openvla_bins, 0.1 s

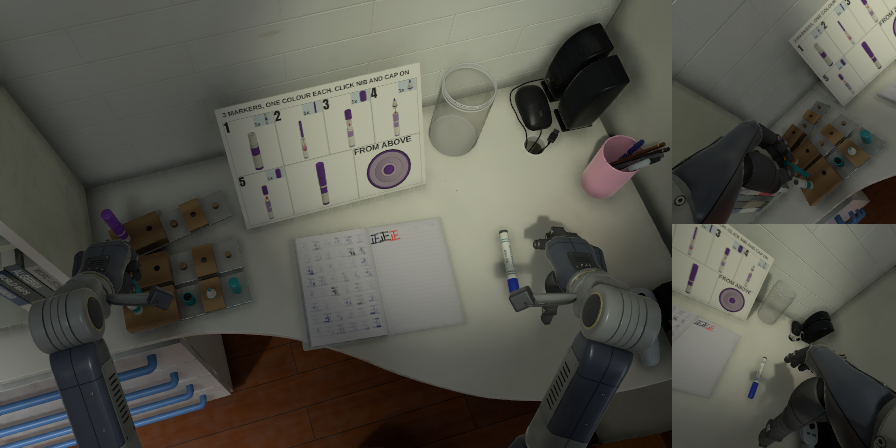R 317 85 973, -1 39 92, 7 -92 39, 96, tips 15 -12 123, 21 106 124, 4 106 125, -13 107 122, -28 104 102. L -320 89 998, -1 39 92, 12 92 -38, 2, tips 15 -38 124, 24 -57 126, 7 -54 125, -9 -40 63, -21 -39 56. Base. Camera 1132, 1 -39 -92

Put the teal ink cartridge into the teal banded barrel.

128 128 128 128 128 128 255 128 128 128 128 128 128 128 128 128 128 128 128 128 128 128 122 129 126 128 128 128 0 128 128 128 128 128 128 128 128 128 128 128 128 128 128 128 128 128 128
